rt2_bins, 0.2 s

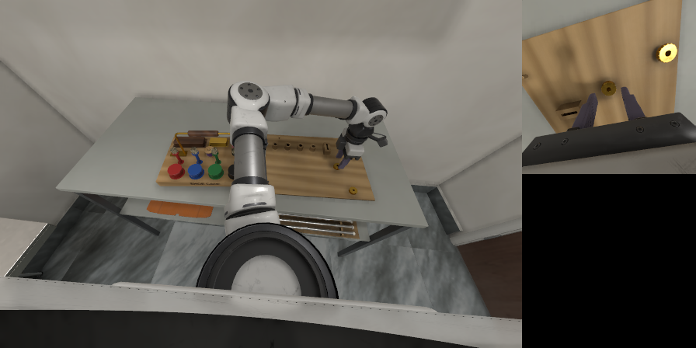R 690 -280 56, 0 0 -100, -100 2 0, 43. Base. Head 4 56. Camera 241 5 598, 56 4 -83, 7 -100 0

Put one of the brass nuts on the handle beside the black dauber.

0 128 128 115 126 130 126 155 128 128 128 128 128
